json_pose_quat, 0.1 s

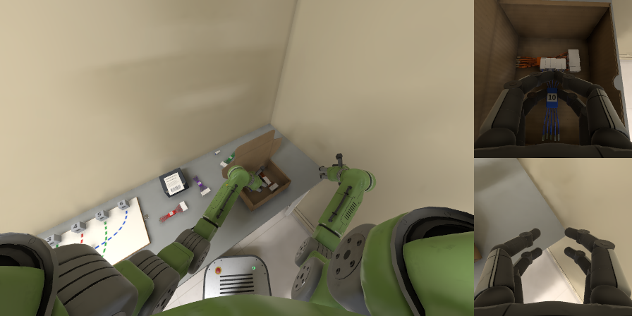R 508 -500 151, 63 -20 -75, -5 -97 22, 37, tips 18 -27 146, 18 27 147, -18 27 147, -18 -27 146. L 509 -160 56, 28 -51 -81, -87 -49 1, 0, tips 18 7 143, 18 -6 142, -18 -16 146, -18 14 146. Base. Head -3 53. Camera 107 -6 833, 60 -3 -80, -6 -100 0
{"right": {"position": [0.508, -0.500, 0.151], "rotation": [0.114, 0.935, 0.014, 0.337], "gripper": 0.037, "thumb": [0.018, -0.027, 0.146], "index": [0.018, 0.027, 0.147], "middle": [-0.018, 0.027, 0.147], "ring": [-0.018, -0.027, 0.146]}, "left": {"position": [0.509, -0.160, 0.056], "rotation": [0.158, 0.822, -0.480, 0.265], "gripper": 0.000, "thumb": [0.018, 0.007, 0.143], "index": [0.018, -0.006, 0.142], "middle": [-0.018, -0.016, 0.146], "ring": [-0.018, 0.014, 0.146]}, "base": [0.000, 0.000, 0.000], "head": [-0.060, 0.929]}

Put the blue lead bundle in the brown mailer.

{"right": {"rotation": [0.115, 0.935, 0.014, 0.336], "index": [0.018, 0.027, 0.146], "middle": [-0.018, 0.027, 0.146]}, "left": {"position": [0.508, -0.160, 0.040], "rotation": [0.156, 0.821, -0.480, 0.268], "gripper": 0.013, "thumb": [0.018, 0.014, 0.145], "index": [0.018, -0.015, 0.145], "middle": [-0.018, -0.012, 0.145], "ring": [-0.018, 0.010, 0.145]}}
